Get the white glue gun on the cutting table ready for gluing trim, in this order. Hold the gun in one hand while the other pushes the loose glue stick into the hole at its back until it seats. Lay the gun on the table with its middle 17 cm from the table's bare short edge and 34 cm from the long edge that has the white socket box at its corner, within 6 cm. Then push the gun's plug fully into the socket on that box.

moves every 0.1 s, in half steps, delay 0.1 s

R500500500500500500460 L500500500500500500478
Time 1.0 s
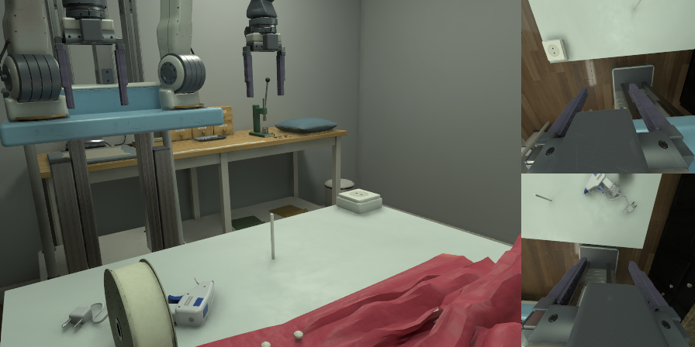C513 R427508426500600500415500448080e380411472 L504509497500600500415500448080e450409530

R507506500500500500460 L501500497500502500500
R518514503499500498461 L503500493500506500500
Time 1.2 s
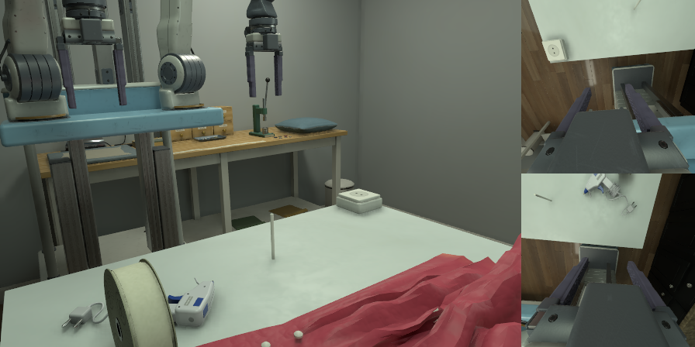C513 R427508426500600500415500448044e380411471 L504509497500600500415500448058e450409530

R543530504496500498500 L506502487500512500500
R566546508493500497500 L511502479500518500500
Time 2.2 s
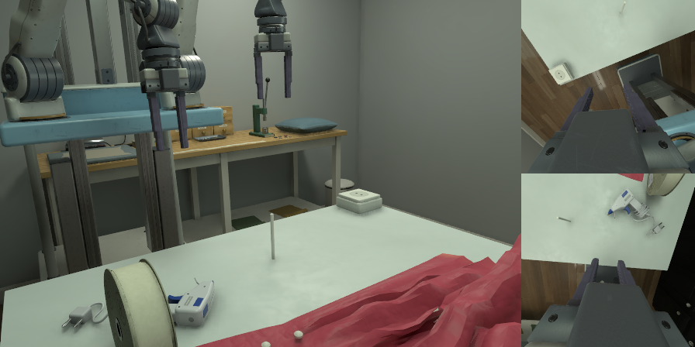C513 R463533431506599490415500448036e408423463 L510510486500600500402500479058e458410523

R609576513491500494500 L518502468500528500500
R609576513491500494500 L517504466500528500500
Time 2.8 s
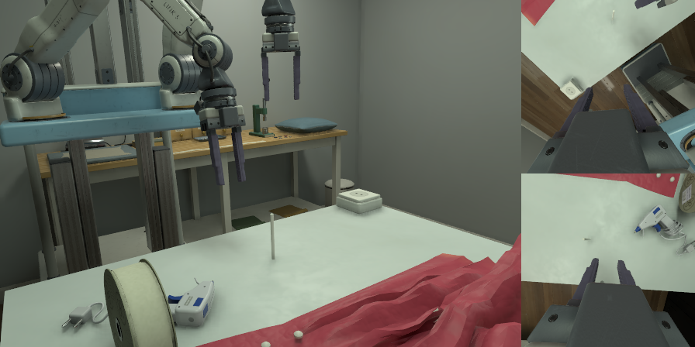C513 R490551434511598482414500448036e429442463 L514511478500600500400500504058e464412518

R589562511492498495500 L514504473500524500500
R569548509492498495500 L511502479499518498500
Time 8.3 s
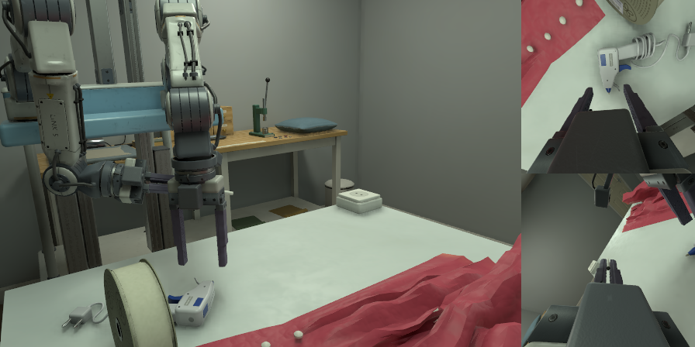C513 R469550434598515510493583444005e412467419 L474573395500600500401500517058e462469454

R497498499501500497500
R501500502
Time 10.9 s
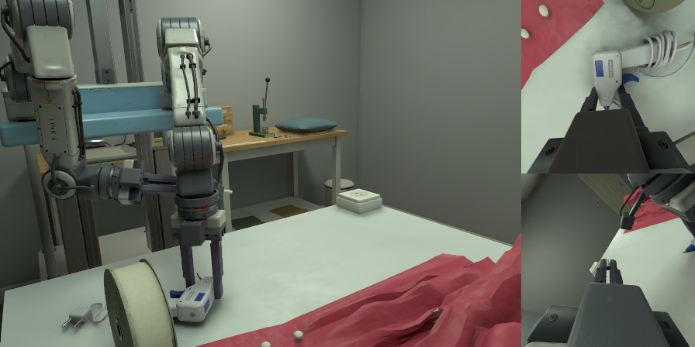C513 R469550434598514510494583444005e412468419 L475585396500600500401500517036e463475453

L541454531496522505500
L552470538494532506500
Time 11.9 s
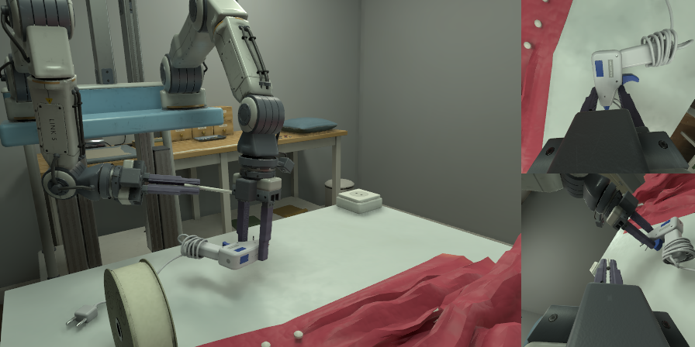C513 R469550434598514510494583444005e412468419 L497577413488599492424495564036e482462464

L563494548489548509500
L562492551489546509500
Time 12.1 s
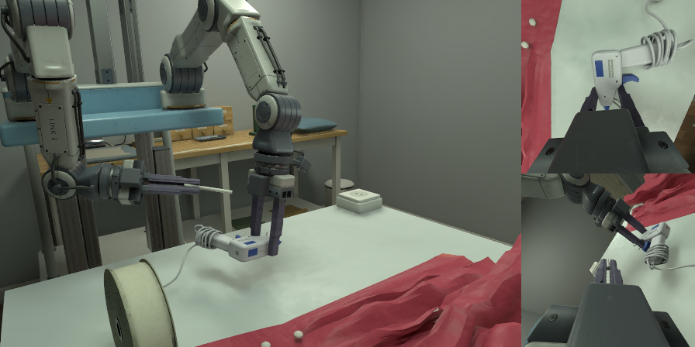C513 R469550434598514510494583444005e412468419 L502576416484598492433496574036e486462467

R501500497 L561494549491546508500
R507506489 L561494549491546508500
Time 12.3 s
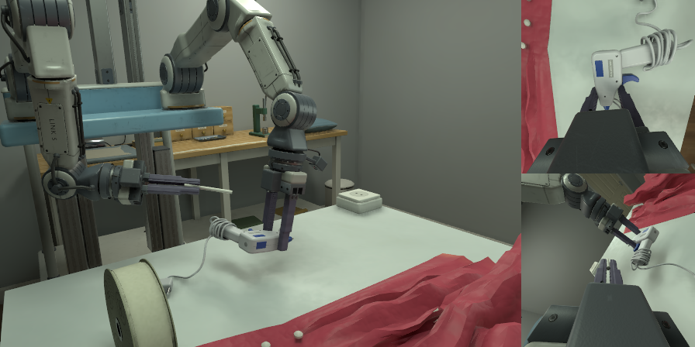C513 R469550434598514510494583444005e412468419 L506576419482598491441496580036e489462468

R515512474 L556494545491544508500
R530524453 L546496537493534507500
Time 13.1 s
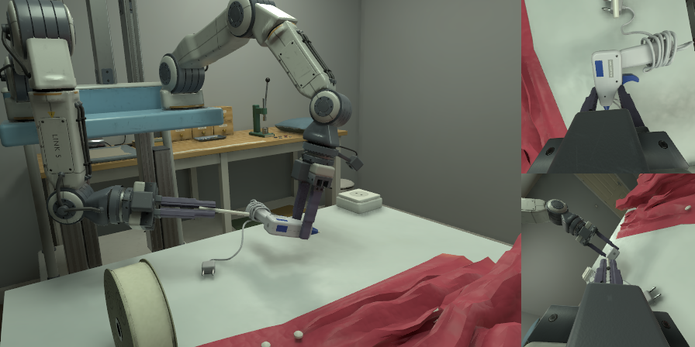C513 R479558417598514511495583444005e412477416 L517575429473596492468499595036e498464474

hold
hold
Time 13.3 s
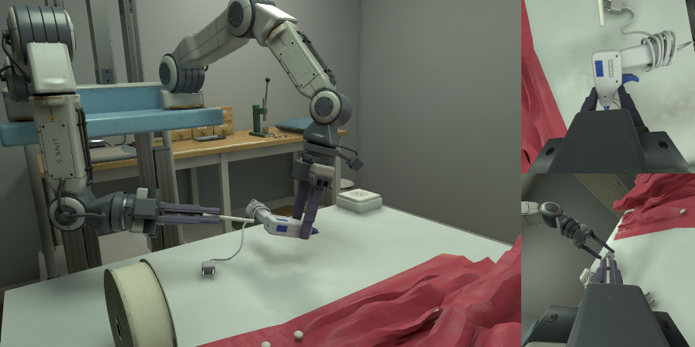C513 R480560415598514511494583444005e412478416 L517575429473596492468499595036e498464474

hold
R501500502
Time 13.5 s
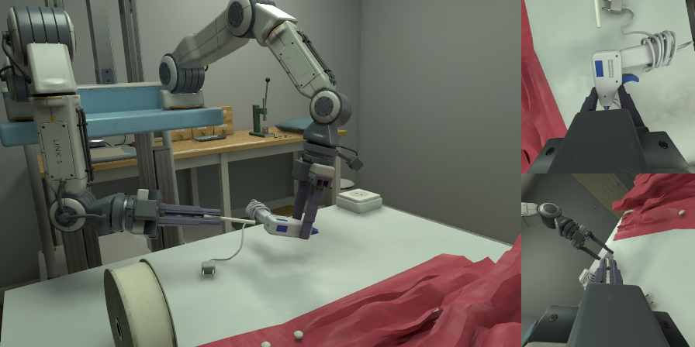C513 R481560414598514510494583444005e412478416 L517575429473596492468499595036e498464474

R508502505500502500500
R514506508498504501500
R523510511
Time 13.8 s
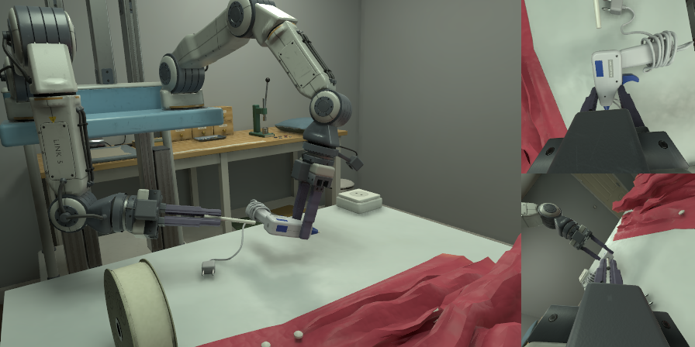C513 R481560415599514510494583444005e413478417 L517575429473596492468499595036e498464474

R530510514498504501500
R529510513
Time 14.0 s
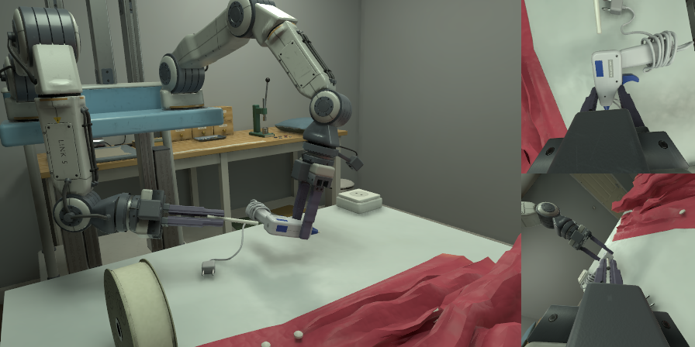C513 R483561416599514509493582444005e415479418 L517575429473596492468499595036e498464474

R526508512
R526508508500502500500
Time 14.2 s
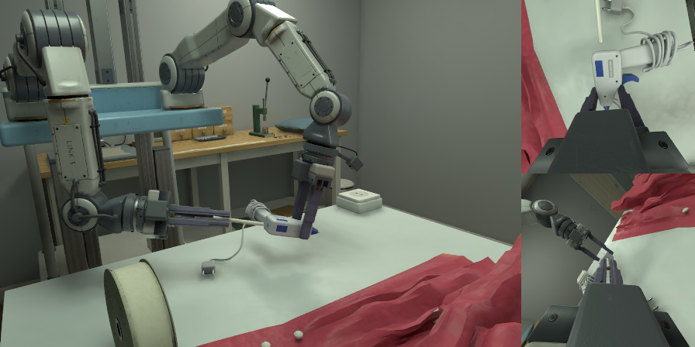C513 R485561417599514508493582444005e416479419 L517575429473596492468499595036e498464474

R529508508
R532510511
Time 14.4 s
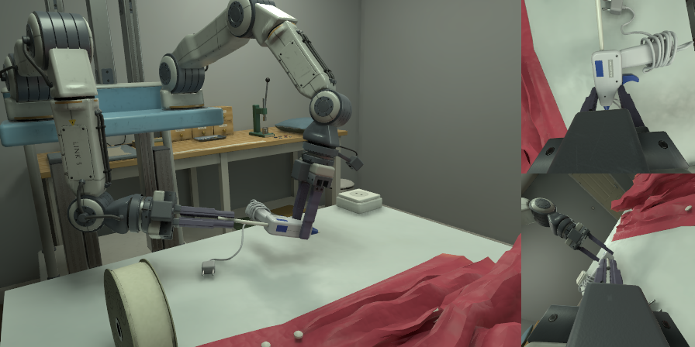C513 R488562417599514507492582444005e419480421 L517575429473596492468499595036e498464474

R536512513
R539512514
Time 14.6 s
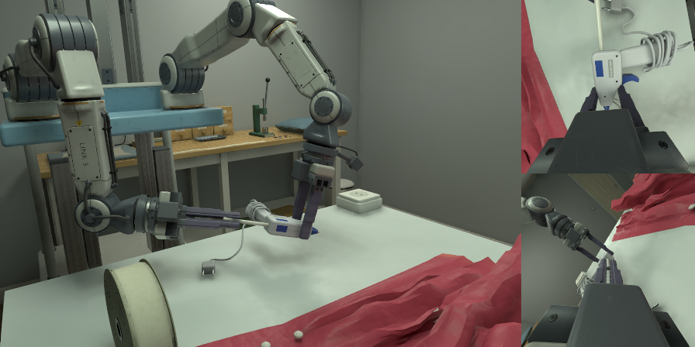C513 R490563418599514507492582444005e421481422 L517575429473596492468499595036e498464474

R542512514
R544512515 L497498499
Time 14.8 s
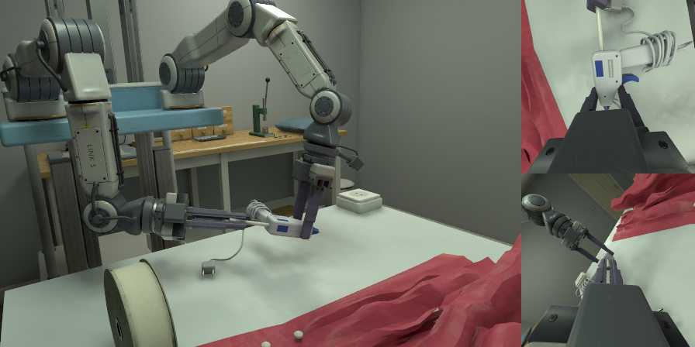C513 R493564419599514507492582444005e423483424 L518575429474596492467499595036e498464474

R547514516
R544512515
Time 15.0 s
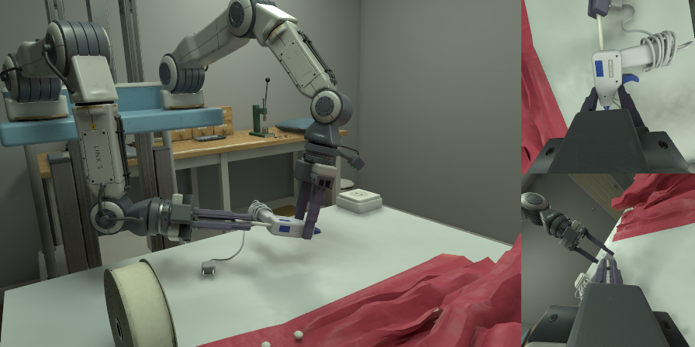C513 R496565420599514507492582444005e424484425 L519575429474596492467499594036e498464474

R536510513
R525508510
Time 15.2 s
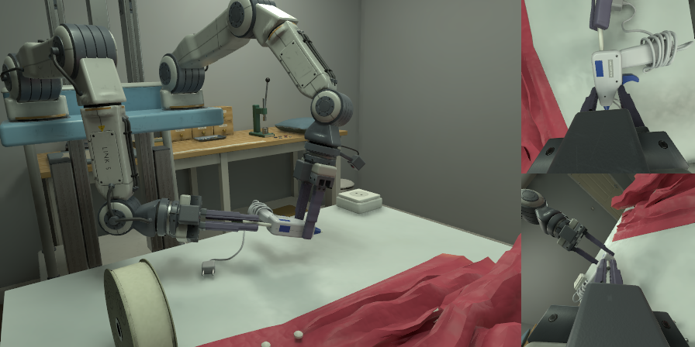C513 R499565421599514507492583444005e426485426 L519575429475597492467499594036e498465475

hold
hold
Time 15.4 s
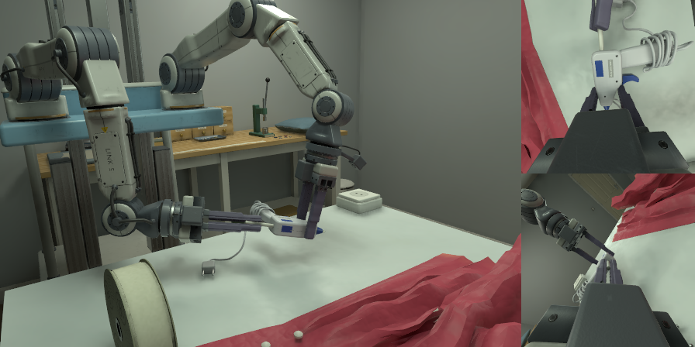C513 R499566421599513507493583444005e426485427 L520575429476597492467500594036e499465475

hold
R508502505
R497498502
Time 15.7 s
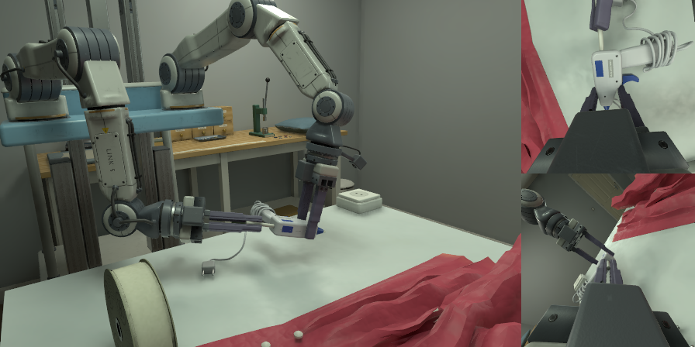C513 R499566421599513507493583444005e426485426 L520575429476597492467500594036e499465475

R487494498
R485494498
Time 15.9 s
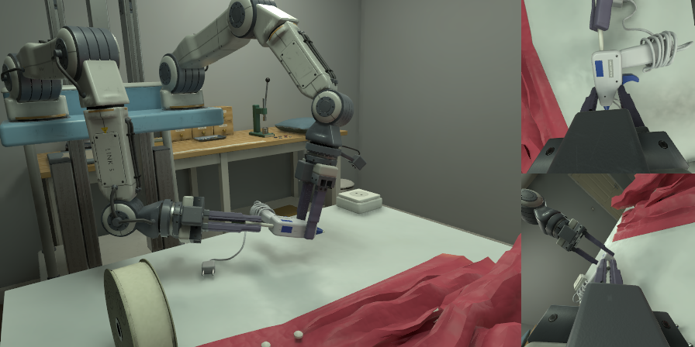C513 R498566421599514507492583444005e425484426 L519575429475596492467499594036e498464474

R487494498
hold
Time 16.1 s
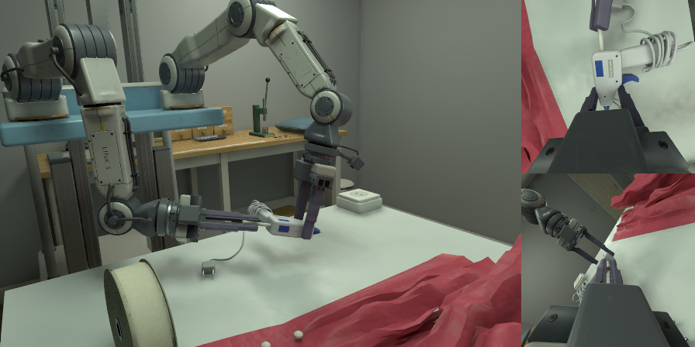C513 R497565420599515507492582444005e425483425 L518575429474596492467499595036e498464474

hold
hold
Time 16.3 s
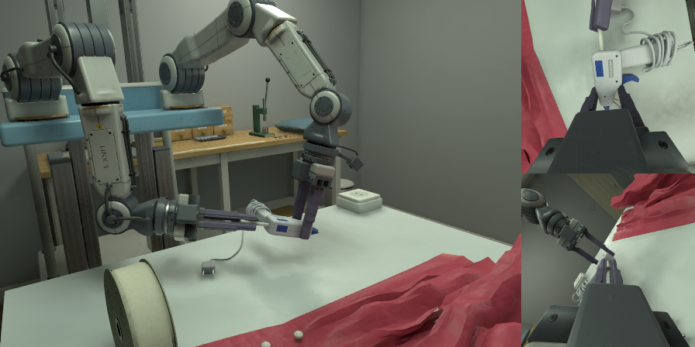C513 R497565420599515507492582444005e424483425 L517575429473596492468499595036e498464474

R497500499500500500529
hold
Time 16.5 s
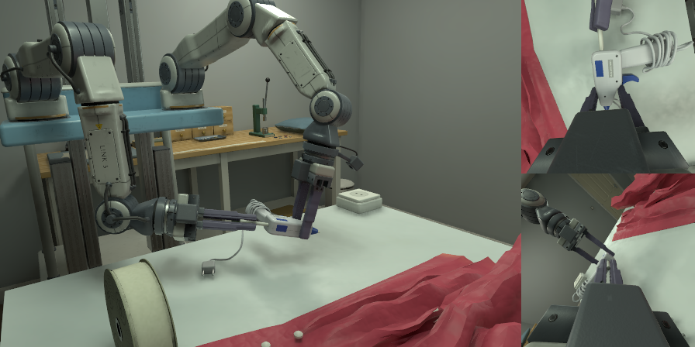C513 R497565420599515507492582444007e424483425 L517575429473596492468499595036e498464474

hold
hold
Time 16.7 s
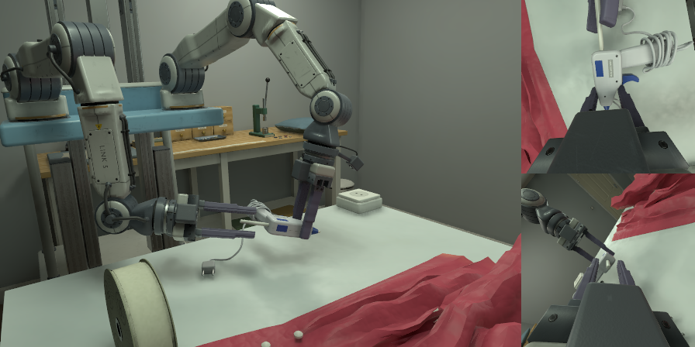C513 R496565420599515507492582444034e424483425 L517575429473596492468499595036e498464474

hold
R490496499 L503500501
R480492498 L507502503
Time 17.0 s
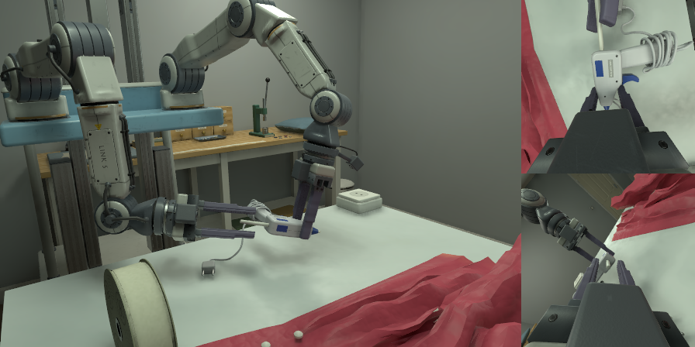C513 R496565420599515507492582444034e424483425 L517575429473596492468499595036e498464474

R465488496499498503500 L512504509501500497500
R456484494499496506466 L517506513503502493500
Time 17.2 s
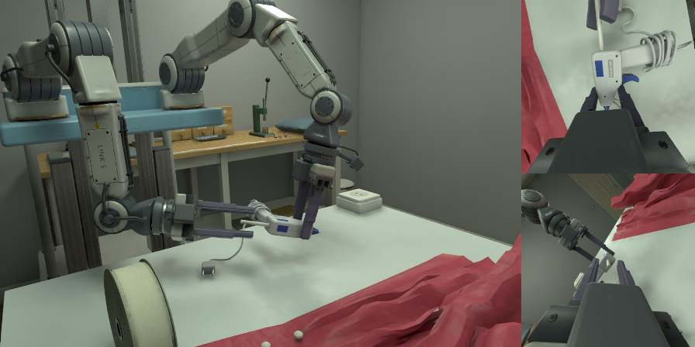C513 R495564420599515507492582444034e424483425 L518575429473596492468499595036e498465474

R468486489499492514500 L517512524505502485500
R485494488500488523500 L517516534509502476500
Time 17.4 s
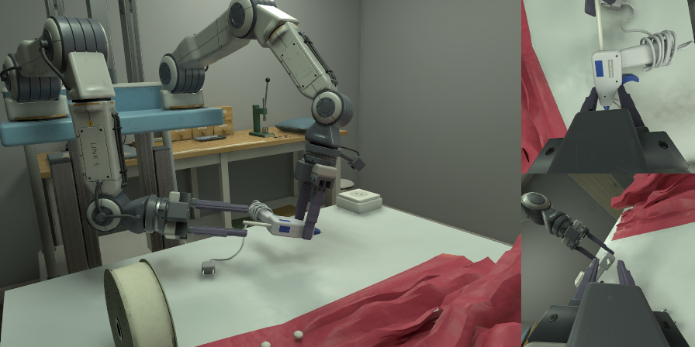C513 R491563419598517508491582443007e420479422 L520576430475597493468499595036e499465475

R508500486500482531500 L511522545511502468500
R521504485500480535500 L510526550511504465500
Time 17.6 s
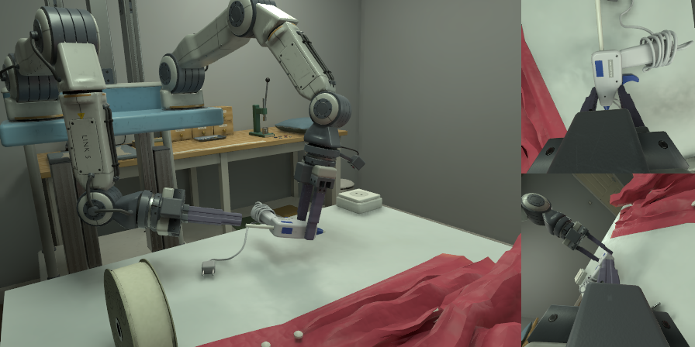C513 R490563419597521510488581443000e419477422 L521577432480598494468499595036e498463475

R529506482500480538500 L509536549509504469500
R532506483501480539500 L507544545507502477500
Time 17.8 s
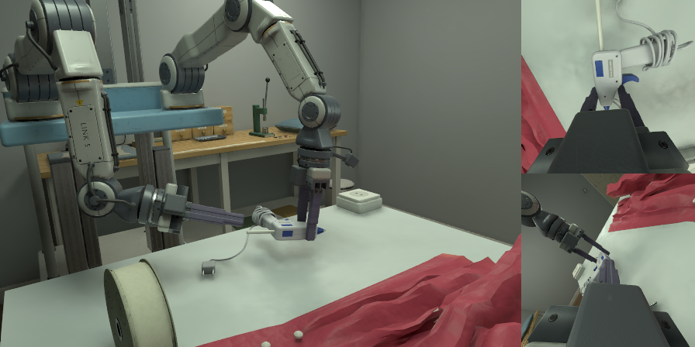C513 R492563417593532517483580442000e419471423 L522580437492600498469499595036e495460474

R532504483501480539500 L505548535
R527504483500482538500 L503546524
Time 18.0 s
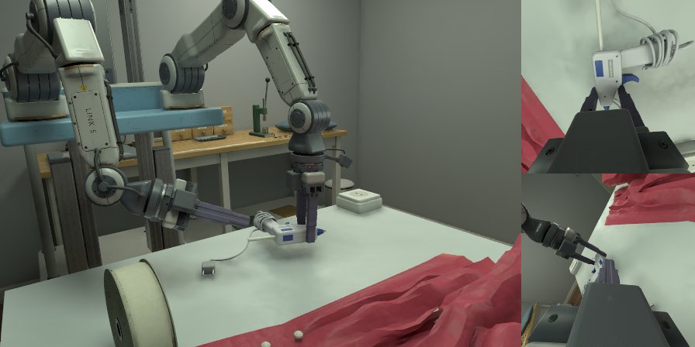C513 R494564416588542523478578442000e419469424 L522583441499600500470499595036e495461474

R523502484497486530500 L504536514501500497500
R516502488498490523500 L501524506
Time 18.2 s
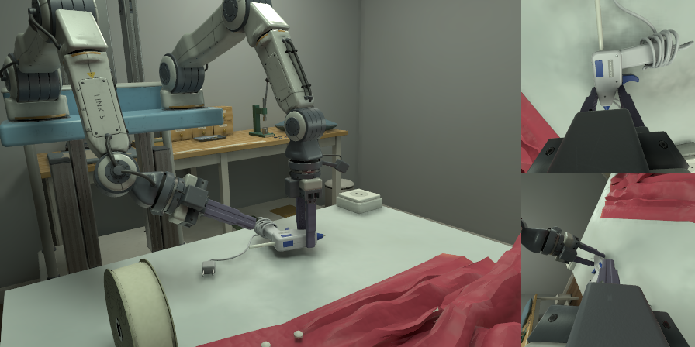C513 R497564415582551527473575440000e420468425 L522587443500600501469499595036e496463473

hold
hold
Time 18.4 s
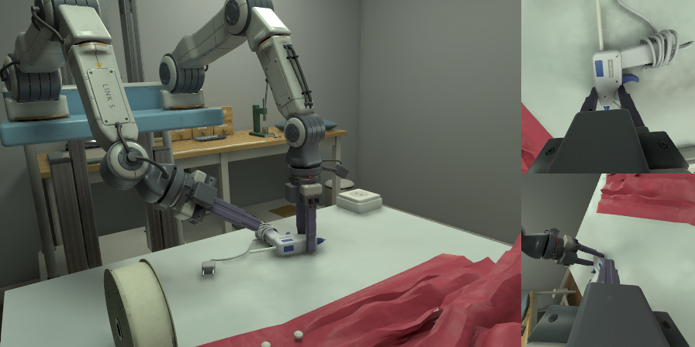C513 R498564414578556529470573439000e420468426 L523589443500600501470499595036e496464473

hold
hold
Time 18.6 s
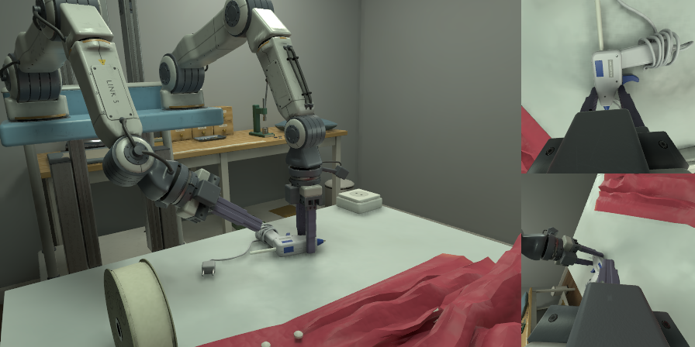C513 R498564413577557530469573439000e421468426 L523589443500600501470499595036e496464473

hold
R500500500 L500502500499500498520
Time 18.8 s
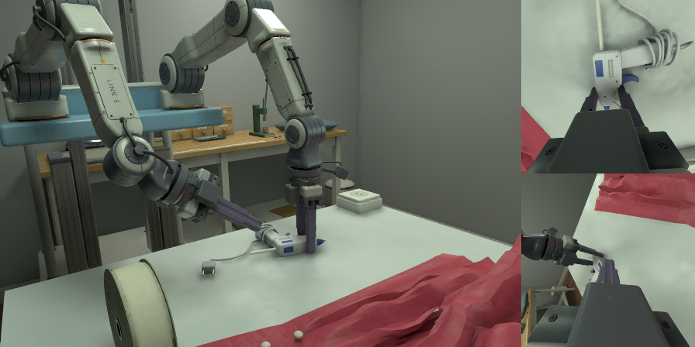C513 R498564413577557530469573439000e421468426 L523589443500600501470499595036e496464473

hold
hold
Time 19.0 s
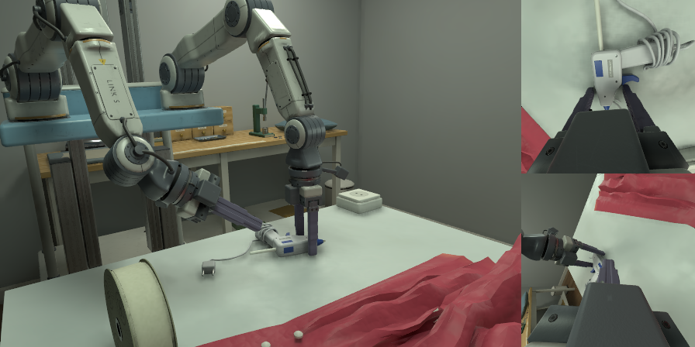C513 R498564413577557530469573439000e421468426 L523589443500600501470499595056e496464473

hold
L502492499
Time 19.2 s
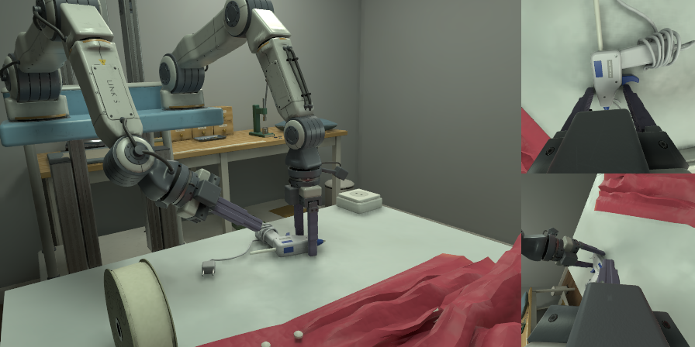C513 R498564413577557530469573439000e421468426 L523589443500600501470499595056e496464473

L500482500
L500460500
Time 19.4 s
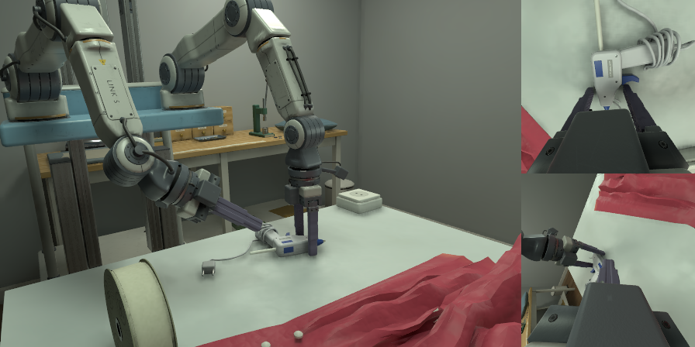C513 R498564413577557530469573439000e421468426 L523588443501600501470499595056e496463473

L499436498
L497420495497496499500
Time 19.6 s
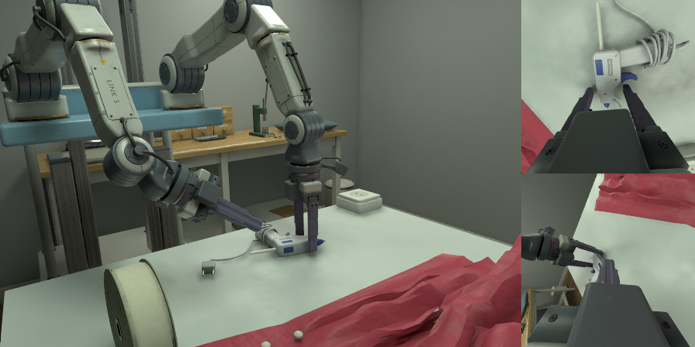C513 R498564413577557530469573439000e421468426 L523584443501600501470500595056e495460474

L490420492495490496500
L484436486491480494500
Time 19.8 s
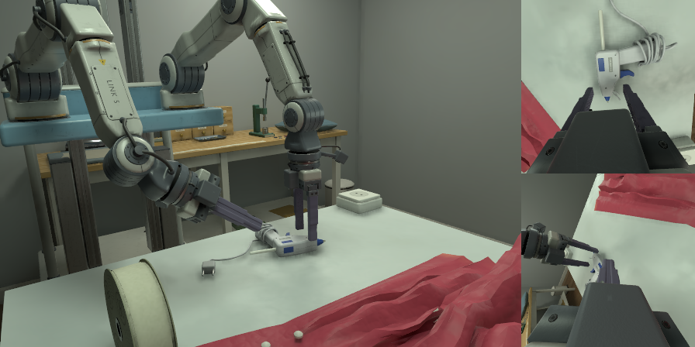C513 R498564413577557530469573439000e420468426 L522577442501600499468501595056e493455476

L476462480488470491500
L470484474484462489500
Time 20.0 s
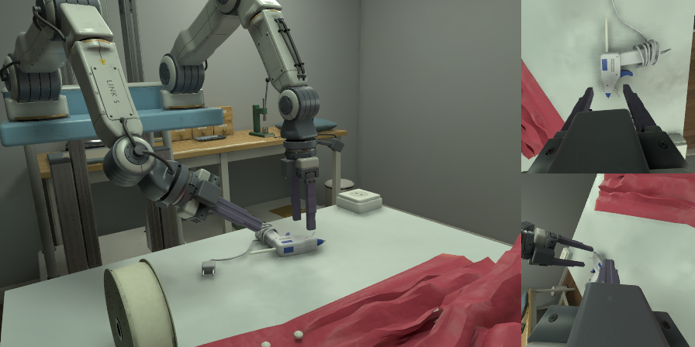C513 R498564413577557530469573439000e420468426 L521573441504600497461505592056e491450477

L463500471480458491500
L459508469479456492500
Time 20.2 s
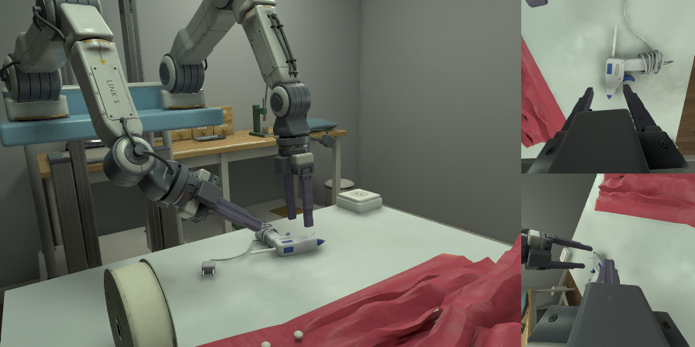C513 R498564413577557530469573439000e420468426 L518573439508599492451511587056e488449476

L458512470478456495500
L453512470475456497488
